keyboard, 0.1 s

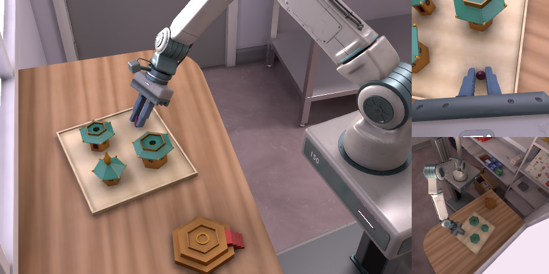R -189 959 1032, -44 81 -40, -67 0 74, 18. Camera 1805, 0 70 71, 100 1 0

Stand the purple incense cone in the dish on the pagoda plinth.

> f1 x3
